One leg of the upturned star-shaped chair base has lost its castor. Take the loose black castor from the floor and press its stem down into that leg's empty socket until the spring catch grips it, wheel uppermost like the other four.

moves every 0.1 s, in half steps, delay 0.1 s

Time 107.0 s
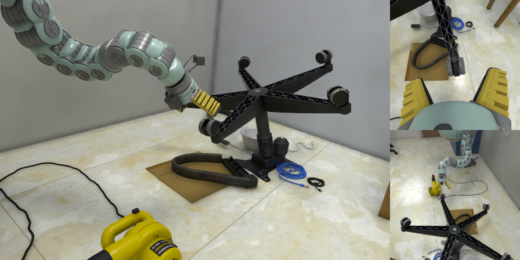C521 R508556438554573541572484432085e446531436

R480462486
R489476491
hold
hold
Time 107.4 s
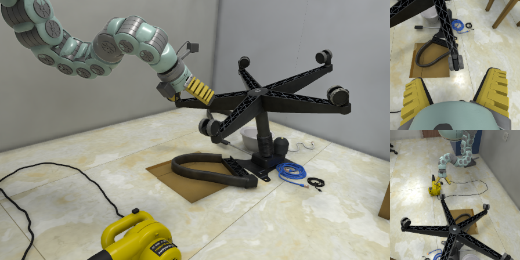C521 R504550435554574541572485432085e445528435

hold
R500498500
hold
hold
hold
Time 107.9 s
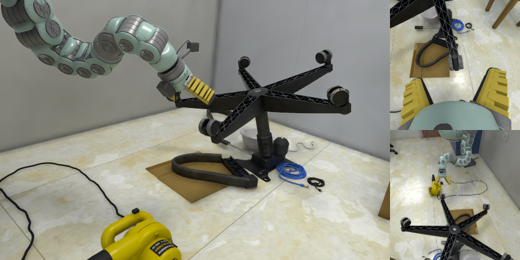C521 R504549435554574541572485432085e446527435

hold
hold
hold
hold
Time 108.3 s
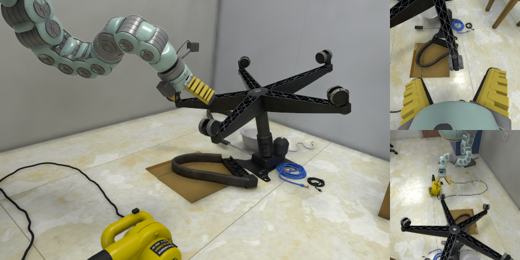C521 R504549435554574541572485432085e446527435

hold
hold
hold
hold
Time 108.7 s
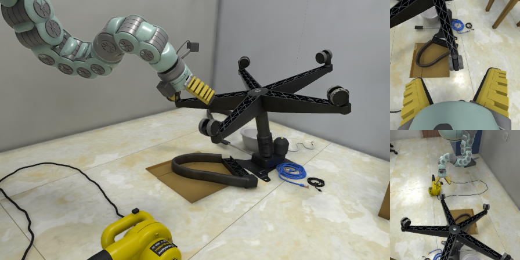C521 R504549435554574541572485432085e446527435

done
